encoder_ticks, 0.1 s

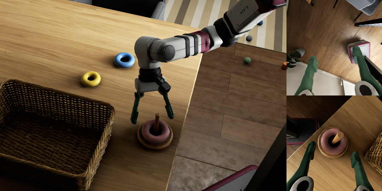R joints -4 27 107 54 -89 116, 356 -276 57, 15 47 -87, 96 -28 1, 100. L joints 46 40 46 -147 99 166, 532 383 181, 0 0 -100, 0 -100 0, 100. Torso joints 819. Camera 721 244 871, -35 -56 -75, -88 48 5
2008,2350,3270,2665,1033,3368,100,2570,2506,2574,371,3172,3939,100,819

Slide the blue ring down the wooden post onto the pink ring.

1961,2465,3272,2753,1126,3422,100,2570,2506,2574,371,3171,3938,100,819
